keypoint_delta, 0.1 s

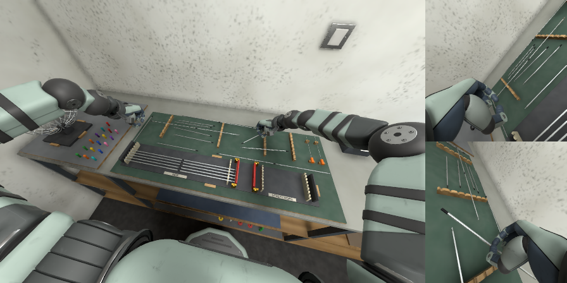R 237 543 466, -11 99 -6, -38 1 93, 0, tips 14 32 91, 16 44 92, 5 37 60, -9 34 53. L -299 422 421, 0 100 0, -21 0 -98, 2, tips 14 -29 91, 15 -51 92, 5 -37 62, -8 -34 55. Base. Head 12 52. Camera 627, 0 79 62, 100 0 0

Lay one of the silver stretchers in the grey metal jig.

R504501474507499496499499491t500502499i500499499m500500501r500500501 L500500500499500496501500505t500500500i500500500m500500500r500500500
